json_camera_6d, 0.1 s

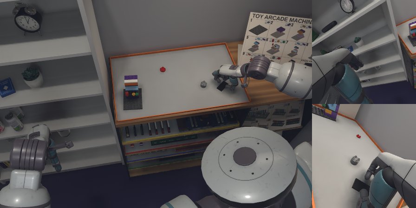R 351 -102 1459, -4 52 86, -74 -59 32, 18, tips 24 31 133, 26 85 135, 8 54 93. L -369 163 982, 0 55 83, 47 73 -49, 119, tips 21 14 152, 30 -130 154, 6 -130 154. Camera 1183, 0 -55 -83
{"right": {"position": [0.351, -0.102, 1.459], "rotation": [-0.671, 0.620, -0.407, -0.741, -0.590, 0.321], "gripper": 0.018, "thumb": [0.024, 0.031, 0.133], "index": [0.026, 0.085, 0.135], "middle": [0.008, 0.054, 0.093]}, "left": {"position": [-0.369, 0.163, 0.982], "rotation": [0.880, -0.397, 0.260, 0.475, 0.733, -0.487], "gripper": 0.119, "thumb": [0.021, 0.014, 0.152], "index": [0.030, -0.130, 0.154], "middle": [0.006, -0.130, 0.154]}}

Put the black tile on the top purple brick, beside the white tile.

{"right": {"position": [0.351, -0.094, 1.469], "rotation": [-0.670, 0.621, -0.406, -0.741, -0.591, 0.320], "gripper": 0.017, "thumb": [0.024, 0.032, 0.133], "index": [0.026, 0.085, 0.135], "middle": [0.008, 0.054, 0.093]}, "left": {"position": [-0.369, 0.163, 0.982], "rotation": [0.880, -0.397, 0.260, 0.474, 0.733, -0.487], "gripper": 0.119, "thumb": [0.021, 0.014, 0.152], "index": [0.030, -0.130, 0.154], "middle": [0.006, -0.130, 0.154]}}
